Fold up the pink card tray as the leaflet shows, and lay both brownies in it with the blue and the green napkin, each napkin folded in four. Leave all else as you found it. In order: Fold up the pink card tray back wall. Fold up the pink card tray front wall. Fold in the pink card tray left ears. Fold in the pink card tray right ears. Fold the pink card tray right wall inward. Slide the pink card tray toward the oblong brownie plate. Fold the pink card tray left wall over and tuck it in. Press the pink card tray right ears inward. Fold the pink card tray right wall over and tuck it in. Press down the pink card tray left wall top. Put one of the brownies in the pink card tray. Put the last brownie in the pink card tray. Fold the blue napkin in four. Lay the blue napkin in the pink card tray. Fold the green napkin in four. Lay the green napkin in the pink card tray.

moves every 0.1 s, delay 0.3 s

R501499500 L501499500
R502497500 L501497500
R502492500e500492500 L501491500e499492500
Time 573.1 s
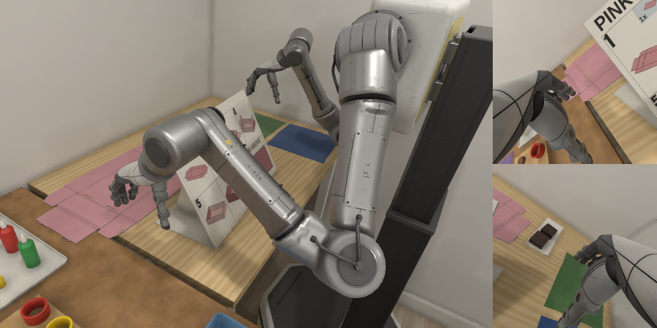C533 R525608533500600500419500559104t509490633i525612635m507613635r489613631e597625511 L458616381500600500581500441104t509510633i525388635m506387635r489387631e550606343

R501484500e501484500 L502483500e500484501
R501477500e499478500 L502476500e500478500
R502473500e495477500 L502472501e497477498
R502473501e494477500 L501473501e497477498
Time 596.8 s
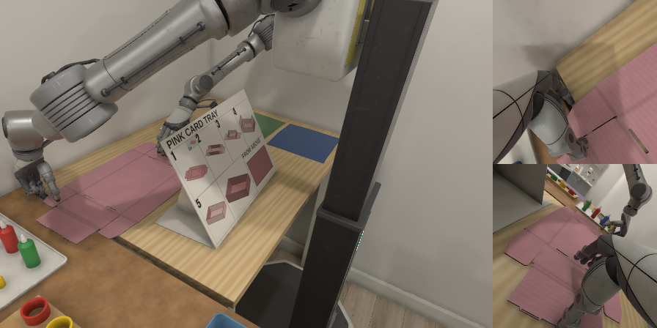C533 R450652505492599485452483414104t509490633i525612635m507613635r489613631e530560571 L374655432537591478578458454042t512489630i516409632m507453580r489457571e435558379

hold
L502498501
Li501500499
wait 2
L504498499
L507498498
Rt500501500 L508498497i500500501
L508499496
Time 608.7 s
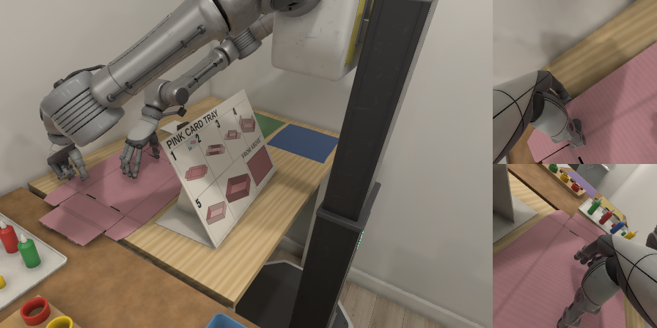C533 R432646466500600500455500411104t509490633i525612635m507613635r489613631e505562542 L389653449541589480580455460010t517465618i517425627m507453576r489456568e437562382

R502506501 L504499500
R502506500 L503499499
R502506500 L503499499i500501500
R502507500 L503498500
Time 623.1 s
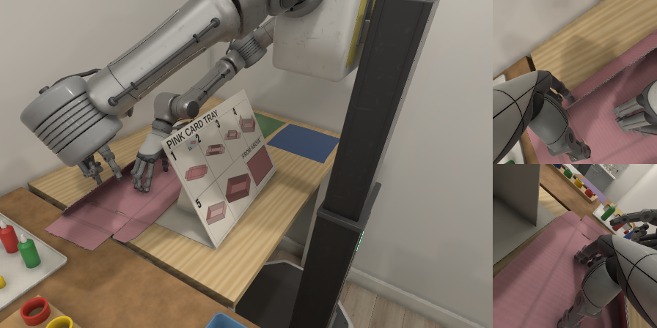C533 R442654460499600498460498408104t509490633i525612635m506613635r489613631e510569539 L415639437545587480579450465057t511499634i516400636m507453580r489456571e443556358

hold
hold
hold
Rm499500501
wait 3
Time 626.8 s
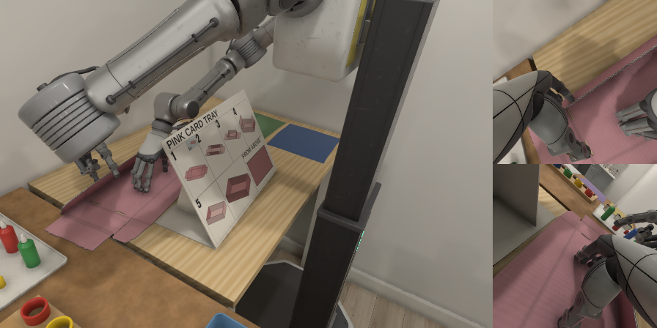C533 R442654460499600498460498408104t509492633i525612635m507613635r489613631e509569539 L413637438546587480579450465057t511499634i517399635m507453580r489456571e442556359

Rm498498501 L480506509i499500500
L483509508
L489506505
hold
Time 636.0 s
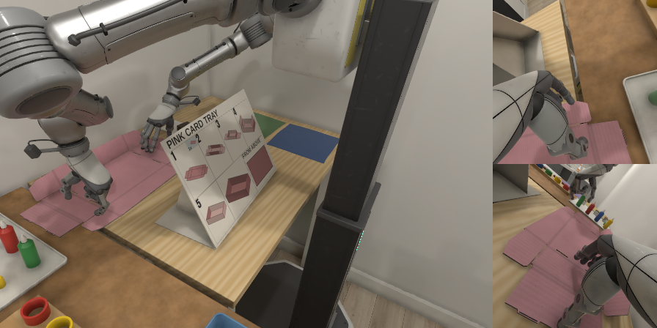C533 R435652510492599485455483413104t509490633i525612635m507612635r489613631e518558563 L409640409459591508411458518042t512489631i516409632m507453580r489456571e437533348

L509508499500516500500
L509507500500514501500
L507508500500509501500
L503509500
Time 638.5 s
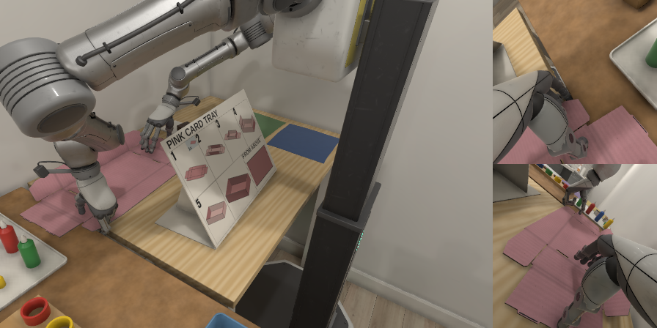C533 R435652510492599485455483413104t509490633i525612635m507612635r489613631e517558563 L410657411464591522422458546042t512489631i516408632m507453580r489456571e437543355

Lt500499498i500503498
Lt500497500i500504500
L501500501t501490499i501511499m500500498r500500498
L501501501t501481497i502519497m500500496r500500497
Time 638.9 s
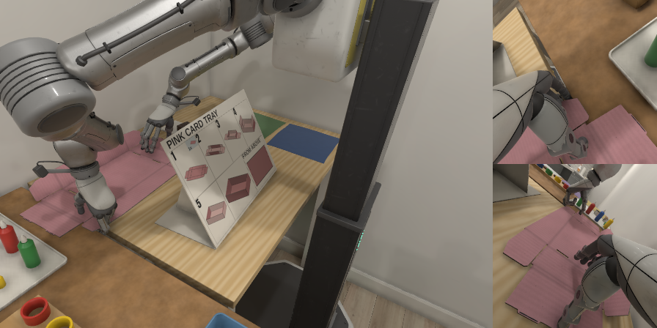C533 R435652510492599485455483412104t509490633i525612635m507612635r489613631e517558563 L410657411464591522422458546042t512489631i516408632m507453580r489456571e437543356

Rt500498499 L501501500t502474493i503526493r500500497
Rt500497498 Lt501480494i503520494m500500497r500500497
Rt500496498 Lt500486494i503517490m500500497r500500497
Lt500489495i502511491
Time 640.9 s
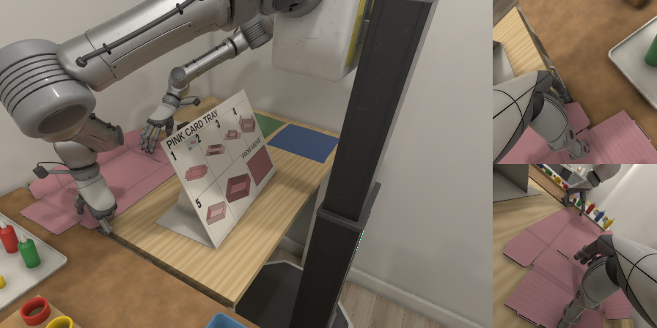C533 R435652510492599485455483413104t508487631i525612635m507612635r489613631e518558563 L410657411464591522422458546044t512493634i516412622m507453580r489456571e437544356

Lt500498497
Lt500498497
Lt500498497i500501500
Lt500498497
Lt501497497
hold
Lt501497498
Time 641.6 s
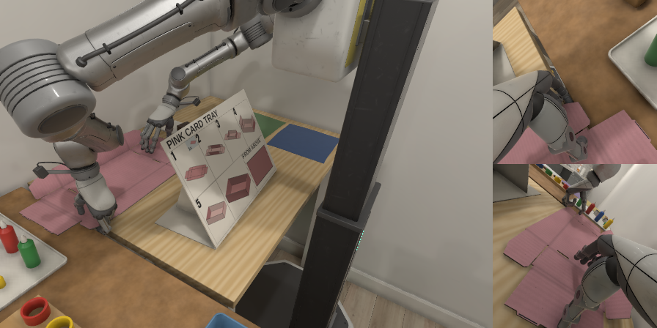C533 R435652510492599485454483413104t508487631i525612635m507612635r489613631e518558563 L410657411464591522422458546036t513487628i516417624m507453580r489456571e437544356

Li500502499
Lt501495496
Lt500498500i500502500
Lt500491499i501508498m500500498r500500498
L501498501t500486498i502515496m500500496r500500497
Lt501484496i502515496r500500497
Lt499505498i498492502m500500502r500500502
Lt498510500i498487503m500500502
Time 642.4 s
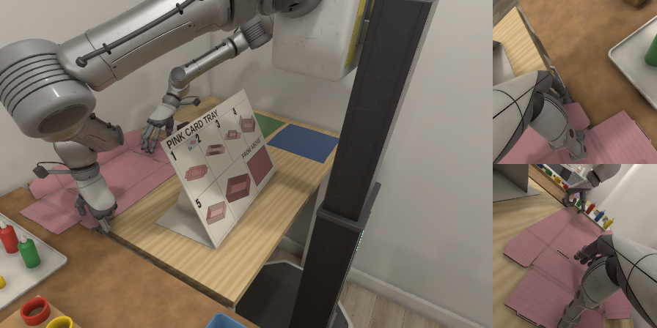C533 R435652510492599485454483413104t508487631i525612635m507612635r489613631e518558563 L410657411464591522422458546029t514482624i517419623m507453580r489456571e437544356

Lt498512500i498486502m500500503
L501496500t499504500i499496500
L501494500t500499500i500501500
L501492500t500498500i500503500
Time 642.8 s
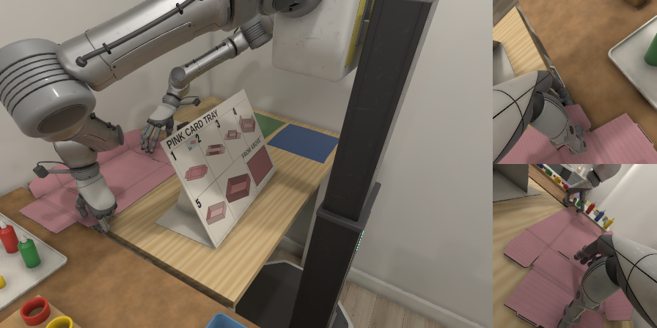C533 R435652510492599485454483413104t508486630i525612635m507612635r489613631e518558563 L409657411464591522422458546024t515477622i517421623m507453579r489456570e437544356

L501492500
L501492500
L502493500
L502495501
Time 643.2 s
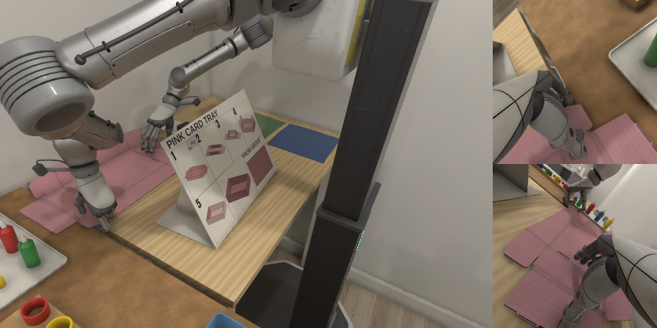C533 R435653510492599485454483413104t508486630i525612635m507612635r489613631e518558563 L410655411464591522422458546028t515480622i516418624m507453580r489456571e436543355

hold
hold
L501499500
Lt500503502i500498501
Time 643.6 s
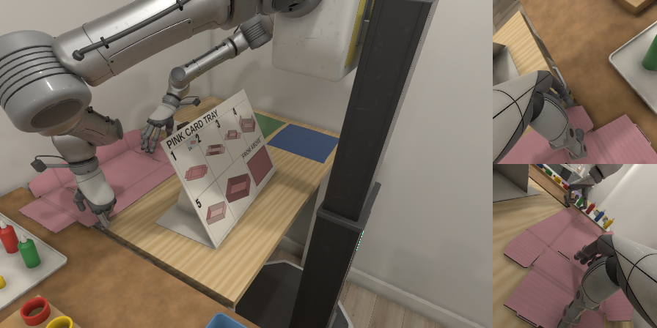C533 R435652510492599485454483413104t508486630i525612635m507612635r489613631e518558563 L410653411464591522422458546028t515480622i516418624m507453580r489456571e436541354

L503499499
R501500500 L506499498i500498501
R501501500 L507499497t500502502i500497503
R502501500e497500496 L506499497i500498502
L504500498t499504503i500496504
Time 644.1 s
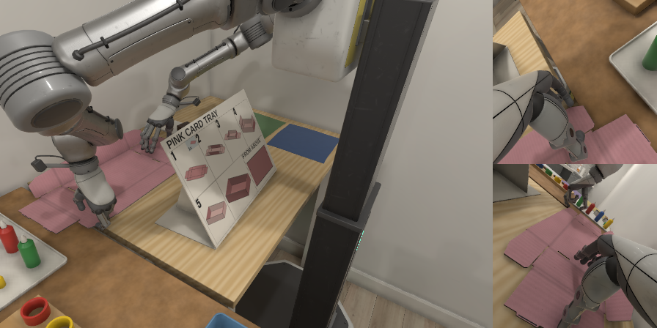C533 R435653510492599485454483413104t508486630i525612635m507612635r489613631e518558563 L410653411464591522422458546031t514482624i516417625m507453580r489456571e436541354

L503501500t500502501i500499501
L502501501t498507504i500496503
L501501501t499506504i500497503
L500503501t499502503i500497503
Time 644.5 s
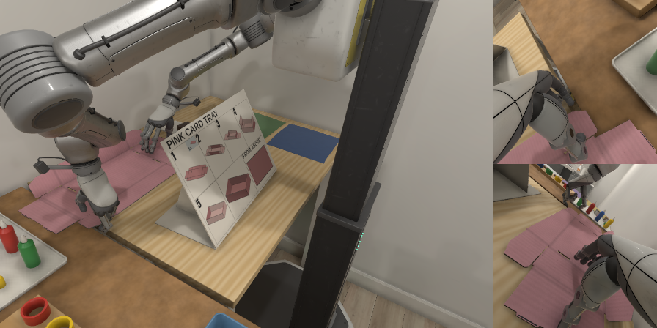C533 R435653510492599485455483413104t508485630i525612635m507612635r489613631e517558562 L412653410464591522422458546036t513485626i516412629m507453580r489456571e437541353

L500504501
L500505501t500499500
L501505501
L501505501
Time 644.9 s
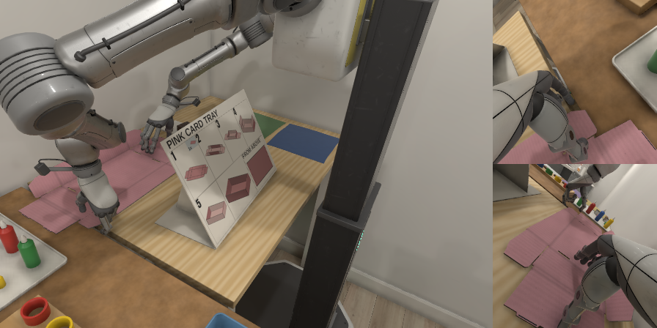C533 R435653510492599485455483412104t508485630i525612635m507612635r489613631e517558562 L412655410464591522422458546043t512490630i516409632m507453580r489456571e437541354

L500504501
L500502500
hold
hold
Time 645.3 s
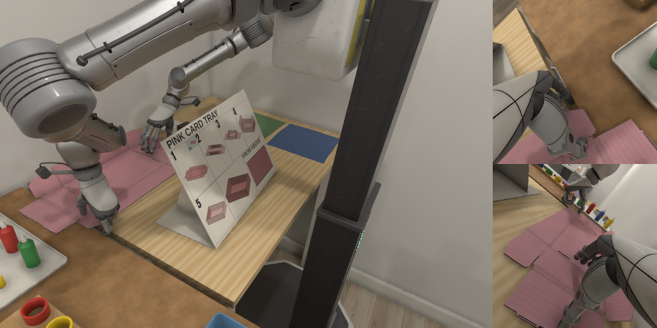C533 R435653510492599485455483412104t508485630i525612635m507612635r489613631e517558562 L411657410464591522422458546042t512489630i516409632m507453580r489456571e437543355

L501498500502500503500
L501496500503500506500
L501494500504500508500
L500494500504500507500
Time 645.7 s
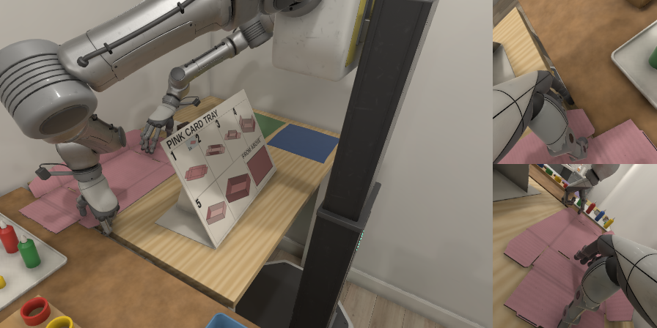C533 R435653510492599485455483412104t508485630i525612635m507612635r489613631e517558562 L411658410463590522422457546042t512489630i516409632m507453580r489456571e437544355

L498496502503501504500
L495498504501501502500
L493499505i501501500
L493499505
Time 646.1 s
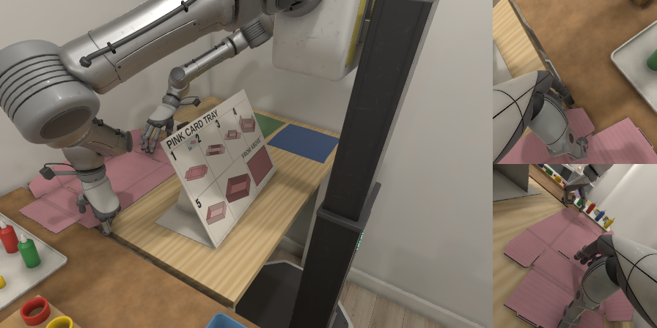C533 R435653510492599486455483412104t508485630i525612635m507612635r489613631e517558562 L411656410455585526426448543043t512489630i516408632m507453580r489456571e440543351

L494499504
L495498504i501502500
L497496503
L499494501
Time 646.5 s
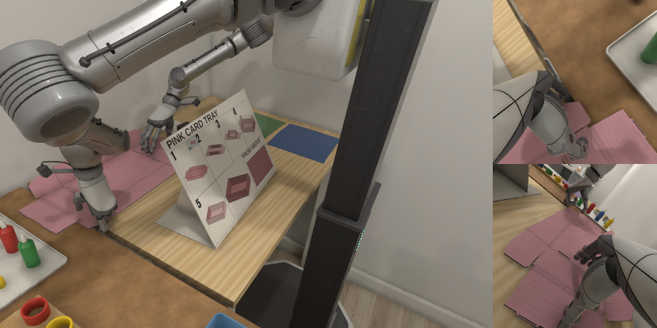C533 R435653510492599485455483413104t508485630i525612635m507612635r489613631e517558562 L408656412454585527427447543042t512489630i516408632m507453580r489456571e439543352

L500493500
L501493500
L501492500
L501492500
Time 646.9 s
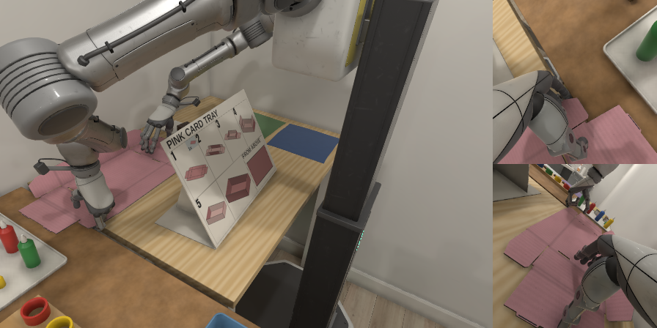C533 R435653510492599485454483413104t508485630i525612635m507612635r489613631e517558562 L406654413454585527427447543042t512489630i516409632m507453580r489456571e438543353

L501493501
L501493501i500500501
L501493501
L501493501i499500500
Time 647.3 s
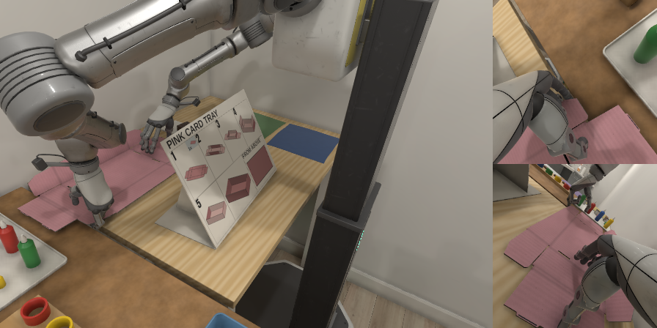C533 R435653510492599485455483412104t508485630i525612635m507612635r489613631e517558562 L406651413454585527427447543042t512489630i517410632m507453580r489456571e438541352

hold
L502497500
hold
L501499500
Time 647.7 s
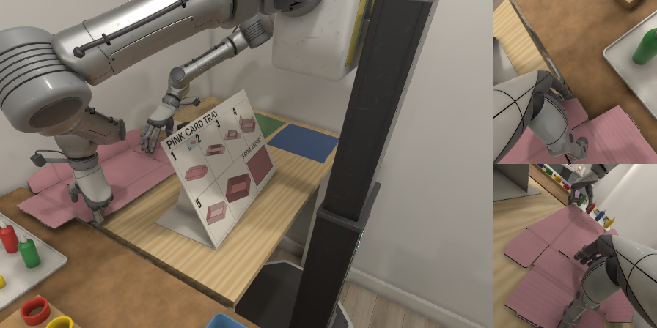C533 R435653510492599485455483412104t508485630i525612635m507612635r489613631e517558562 L406649413454585527427447543042t512489630i517409633m507453580r489456571e438539351

Lt500499499
L503500502500499500500t500496500i500504500
L505500504t501491499i501509499m500500497r500500498
L505501504500499499500t501484498i502516498r500500497
L505501504499499499500t500485498i501515498m500500496r500500497
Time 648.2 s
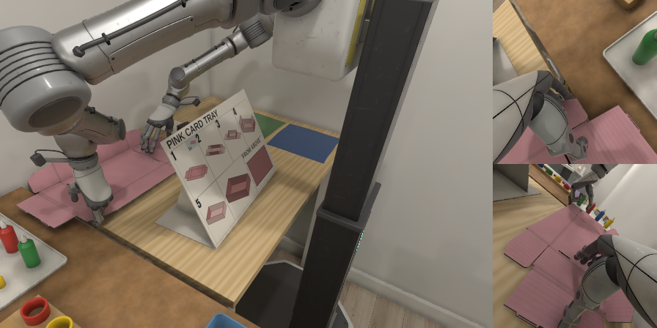C533 R435653510492599485455483412104t508485630i525612635m507612635r489613631e517558562 L406649413454585527427447543041t513489630i516409632m507453580r489456571e438539351

L505501505t500483497i501516497m500500497r500500497
L506500506500499499500t500485496i502515496m500500497r500500497
L506500507500498499500t500487496i502514493m500500497r500500497
L507499509t498513496i498489494m500500506r500500505
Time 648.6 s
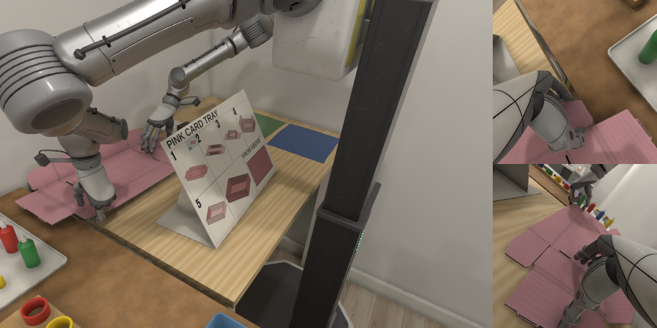C533 R435653510492599485455483412104t508485630i525612635m507612635r489613631e517558562 L408650415455585526426448543017t515472628i518426630m507453576r489456568e438540352

L508499511499498500500t497519494i497480494m500500506
L509499512t497521498i497475497m500500505
L509499511500498499500t498512503i498480501
L508499511500498499500t499504504i498487502
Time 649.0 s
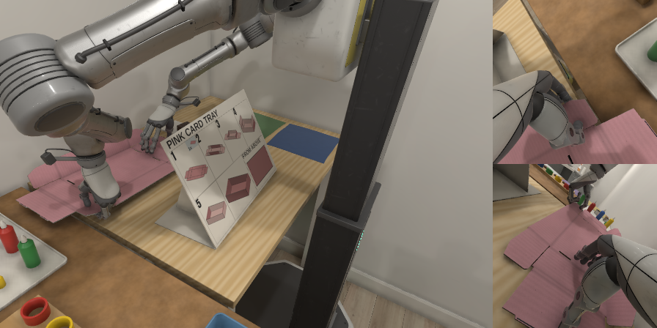C533 R435653510492599486455484412104t508482629i525612635m507612635r489613631e517558562 L410650417455586525425449541013t516470624i518428624m507453577r489457569e437542353

L508499510i499494503
L508499511500498500500t500499501i501506503
L508499512t500499500i501510502
L508499512i501509502
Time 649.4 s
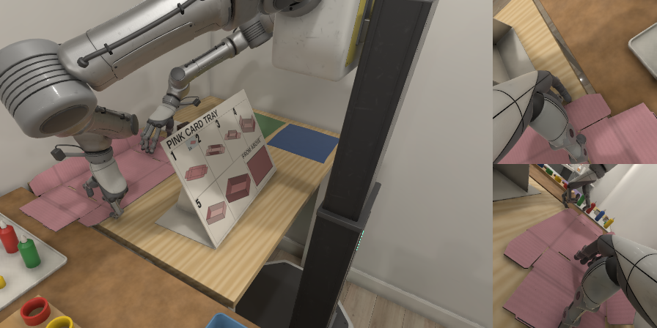C533 R435653510492599486455483412104t508483629i525612635m507612635r489613631e517558563 L413650422455586523423450539042t513486626i515403624m507453580r489456571e437544356

L508499512i501504501
L508499512
L506499508
hold
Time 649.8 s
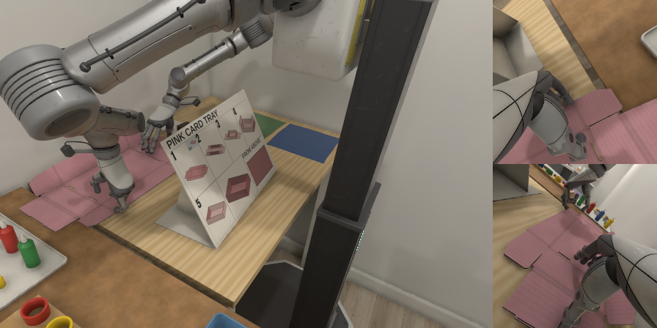C533 R435653510492599485455483412104t508483629i525612635m507612635r489613631e517558562 L416650427455586522422450538036t514485626i516412627m507453580r489456571e437546358

hold
hold
R501494500 L503497498
R502489500t501507504i500498501m500498500r500498500 L506495497
R502491502t501509504m500499500r500497500 L507494496
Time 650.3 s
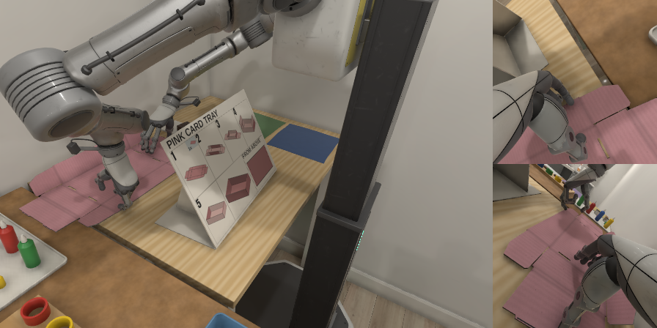C533 R435653510492599485455483412104t508483629i525612635m507612635r489613631e517558562 L418650429455586522422450538036t513485626i516413628m507453580r489456571e436548360

R503495504t500515505i500494502m500497501r500494500 L506495495t500501501
R503498505t500502501i500502500m500499500r500499500 L503496493500501500500
R503499506499501500500t500501500i500500499m500496500r500497500 L499498491t500501501i500500501
R504500506t500499499i500499499r500495500 L497499490500501500500
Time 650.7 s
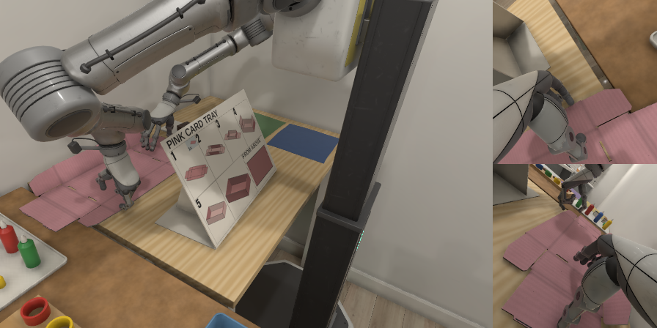C533 R435650511492599485455483413103t509491633i525609636m507611635r489611631e517556564 L419649428455586523423450538036t513485626i516413628m507453580r489456571e437547358

R504500506t501504500i500495500m500495500 L497499489500501501500t500501501i500499501
R504499505i500495500m500496500r500495500 L497499489500501501500
R504499505t501504500i500495500m500495500r500495500 L497499489500501501500t500501501i500499501
R503499505t501506500i500496500m500496500r500495500 L497499489500502501500
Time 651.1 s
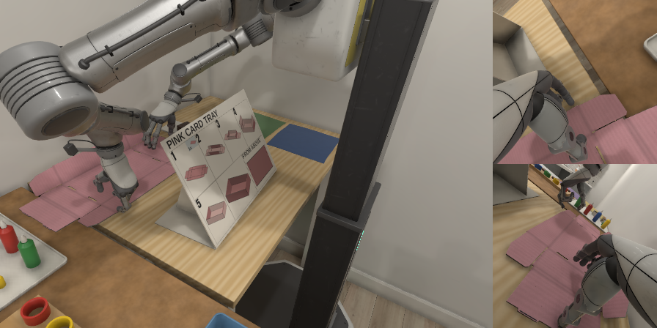C533 R436650513492598484454482413095t510495634i525607636m507607636r489605631e519557565 L418648424455586523423450539037t513486627i516413629m507453580r489456571e437544356

R503499506500501500500t501508500i500495500m500494500r500495500 L497499490t500501501i500499501
R503499506t501509500i500496500r500495500 L497499490500501500500
R504499506t500503500i500495500m500495500r500495500 L497499490500501500500t500501501i500499501
R503499506t500502500i500496500m500495500r500495500 L497499489500501501500
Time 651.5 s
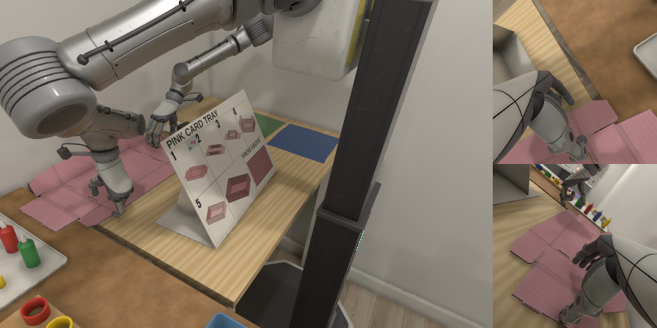C533 R437650515492598484454482413082t511502634i525600636m507601636r489599631e520557566 L417648419455586524425449541039t513487628i516411630m507453580r489456571e438542353

R503499506t501504500i500495500m500494500r500495500 L497499489501501501500t500501501i500499501
R504499505t501507500i500496500m500495500r500495500 L497499489501502501500
R504499505t501509500i500495500m500494500r500495500 L497498490t500501501i500499501
R504500505500501501500t501508500i500493500m500495500r500495500 L497499490
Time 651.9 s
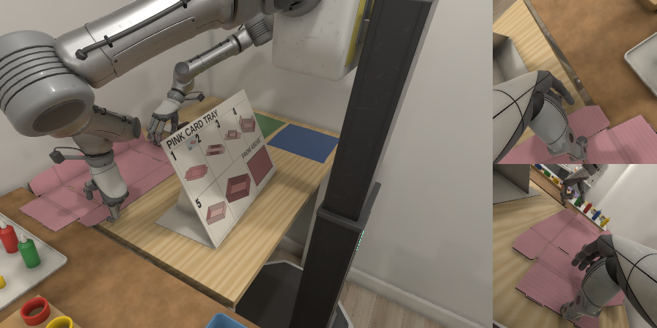C533 R438650518492598484453482414070t512508634i525594636m507594636r489592631e522557567 L415648415455585525425448542041t513488629i516410631m507453580r489456571e439540350

R504500506t501503500m500494500r500495500 L497499490500501501500
R504499506t500503500i500495500m500495500r500495500
R503499506t501503500i500494500m500494500r500495500
R503499505m500494500r500495500 L501499500
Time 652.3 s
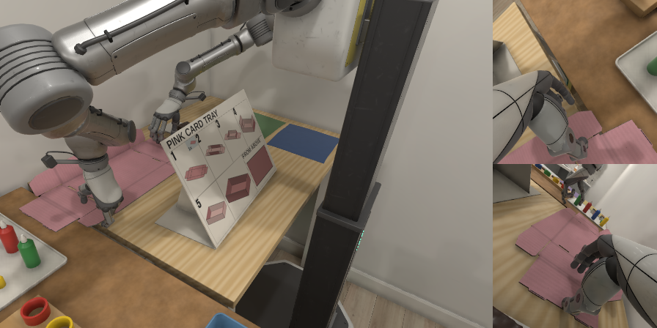C533 R439651520491598484453482414055t513517634i525588636m506588636r489587631e523557568 L413648411455585527426447542042t512489630i516409632m507453580r489456571e440538348

R503499505t501505500i500494500m500494500r500495500
R503499506499501500500i500494500m500494500r500495500e499499501
R504500506t501505500i500494500m500494500r500495500e500499501
R503499506t501505500i500494500m500494500r500495500e501501500
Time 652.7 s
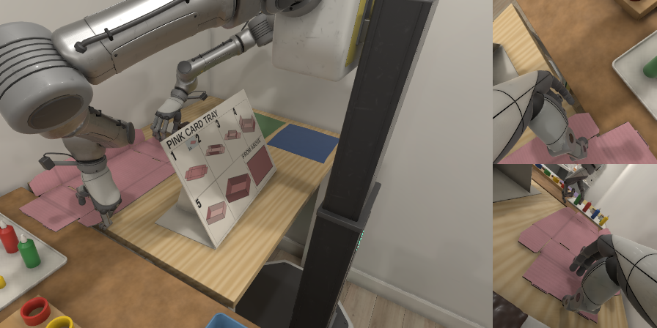C533 R440651522491598484452482414043t514521634i525580636m506580636r489580631e525557569 L412648409454585527427447543042t512489631i516409632m507453580r489456571e440537347

R504499505t501506500i500494500m500494500r500495500
R504499505t501505500i500494500m500494500r500495500
R503499506t501506500i500494500m500494500r500495500
R503499506i500494500m500494500r500495500
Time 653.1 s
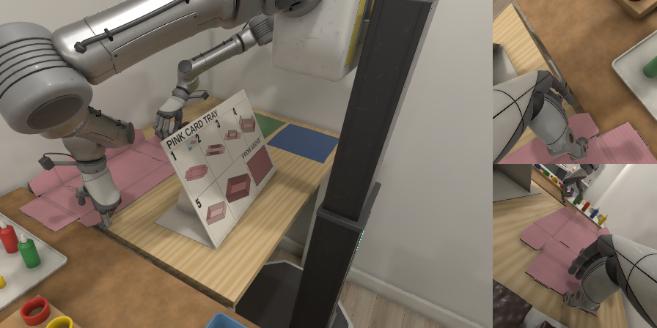C533 R440651525491598484452481415029t515527634i525572636m506572636r489573631e525557570 L412648409454585527427447543042t512489631i516409632m507453580r489456571e440537347

R503500506500501500500t501505500i500494500m500494500r500495500
R504499506t501505500i500494500m500494500r500495500
R504499505t501505500i500494500m500494500r500495500
R503499503t501505500i500493500m500494500r500495500
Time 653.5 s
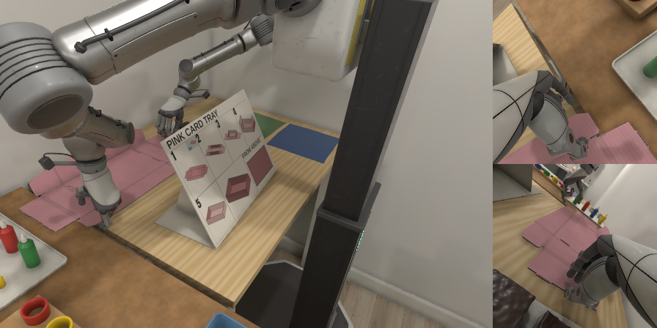C533 R441651527491598484451481415015t516533634i525565636m506564636r489567631e527557571 L412648409454585527427447543042t512489631i516409632m507453580r489456571e440537347

Rt501505500r500495500
Rt501505500m500497499r500495500
Rt501505500i500498499r500496500
Rt500503499i500498499
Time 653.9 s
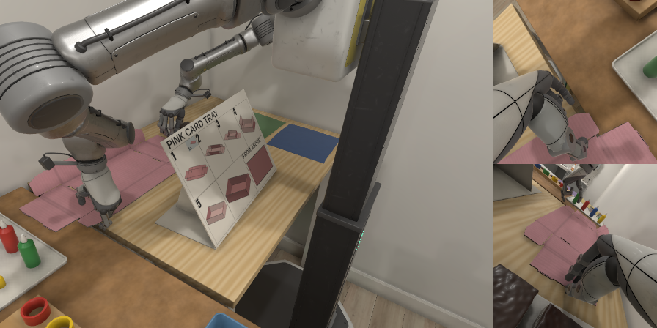C533 R442651529491598484451481415001t517540634i525557636m506556636r489560631e528557572 L412648409454585527427447543042t512489631i516409632m507453580r489456571e440537347

Rt501512495i498493496m500496498
Rt501515494i498491496
Rt500505498i499496498m500499499
Rt500501499i500497499m499500500
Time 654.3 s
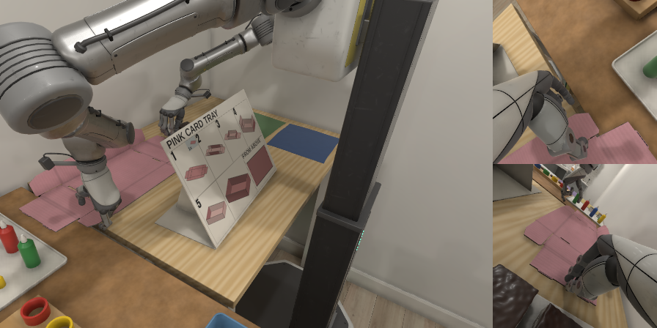C533 R442651528491598484451481415000t517544634i525555636m506555635r489556631e528557572 L412648409454585527427447543042t512489631i516409632m507453580r489456571e440537347

Ri500498499m499500500
Rm500499500
R503501502504500498500t500502500m501500500
R504502503509500495500i499498500
R504502503512500494500t500503500i499497500
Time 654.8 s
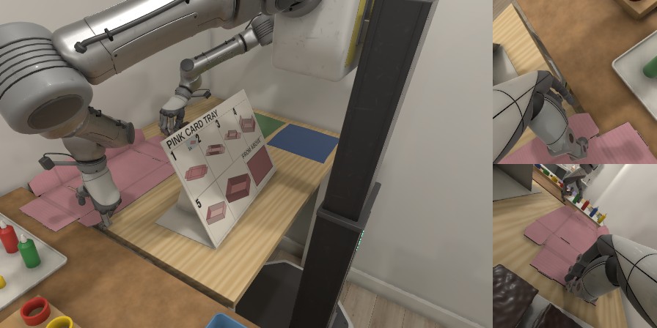C533 R442651528491598484451481415000t518544633i525555635m506554635r489555631e528557572 L412648409454585527427447543042t512489631i516409632m507453580r489456571e440537347

R504503503511500494500i499497499e480480499
R503505502507500496500t500503499
R502506500t500503499
R501504497t500503499
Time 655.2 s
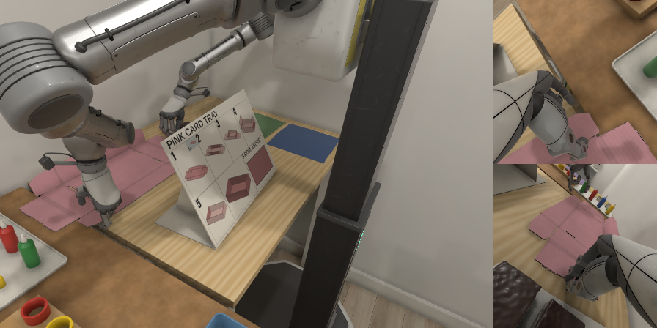C533 R443653530498600496450495413000t517544634i525555636m507554635r489555631e524552573 L412648409454585527427447543042t512489631i516409632m507453580r489456571e440537347

R499501495
R497500493t501514495i498492497m499496498
R497500491t503525489i496486494m499493497
R496500491t503530485i496483492m499492496
